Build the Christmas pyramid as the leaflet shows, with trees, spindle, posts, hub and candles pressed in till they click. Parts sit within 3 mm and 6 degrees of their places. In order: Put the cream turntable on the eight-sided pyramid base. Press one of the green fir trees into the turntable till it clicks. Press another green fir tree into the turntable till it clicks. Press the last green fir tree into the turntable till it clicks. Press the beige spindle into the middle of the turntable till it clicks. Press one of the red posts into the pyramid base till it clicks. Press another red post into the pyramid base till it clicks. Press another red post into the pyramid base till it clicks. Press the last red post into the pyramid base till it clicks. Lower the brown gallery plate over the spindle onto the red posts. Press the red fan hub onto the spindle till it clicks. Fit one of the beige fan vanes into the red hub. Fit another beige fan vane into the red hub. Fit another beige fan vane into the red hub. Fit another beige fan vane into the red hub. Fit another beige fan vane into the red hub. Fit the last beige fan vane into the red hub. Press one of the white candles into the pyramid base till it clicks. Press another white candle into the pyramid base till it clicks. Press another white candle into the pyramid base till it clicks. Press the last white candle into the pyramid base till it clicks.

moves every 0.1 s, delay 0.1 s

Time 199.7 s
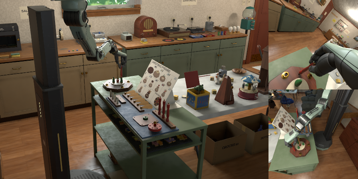C522 R472704871508600505569491572007t519543649i531569649m508570650r486551567e430646759

R499507500t499515495m499491496
R500510499t500517495i499494498m499490496
R500511499499500501500t500518494i499493498m499489495
R501499500500500500500
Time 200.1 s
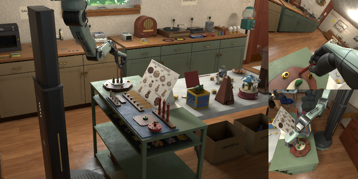C522 R472704871509599506569490572006t519544649i531569649m508570650r486551567e430646759

R501496500500500500500
hold
hold
hold
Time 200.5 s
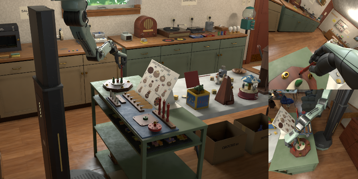C522 R472705871508600506569490572005t519544649i532569650m507569650r486551567e431646759

hold
R500498499
R500497499
R500498499499500501500
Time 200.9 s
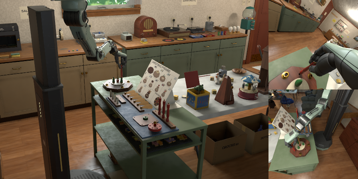C522 R472704871508600506569490572005t519544649i532569650m507569650r486551567e430646759

R500499500
hold
hold
hold
